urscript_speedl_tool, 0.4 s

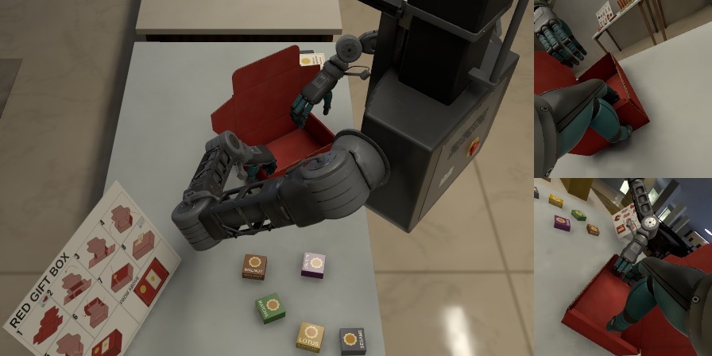R 143 1271 1285, -9 99 -5, -79 -10 -61, 83, tips 15 -3 125, 21 96 126, 4 96 126, -13 97 122. L -5 1380 1150, 3 100 6, -81 6 -58, 25, tips 16 -27 123, 21 -66 124, 4 -68 124, -12 -73 122. Base. Camera 1416, 1 77 64, 100 -1 0

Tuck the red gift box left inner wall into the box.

speedl(in_tool([-0.048, 0.084, -0.005, -0.12, 0.00, 0.16]), a=5) # right
rq_move(34) # right
set_thumb([0.000, 0.000, 0.000]) # right
set_index([0.000, 0.000, 0.000]) # right
set_middle([0.000, 0.000, 0.000]) # right
set_ring([0.000, 0.000, 0.000]) # right
speedl(in_tool([0.001, 0.004, 0.004, -0.02, 0.00, 0.00]), a=5) # left
rq_move(240) # left
set_thumb([0.001, -0.019, -0.004]) # left
set_index([-0.002, 0.017, -0.003]) # left
set_middle([0.000, 0.015, 0.001]) # left
set_ring([0.000, 0.005, -0.001]) # left
set_base([0.000, 0.000, 0.000])
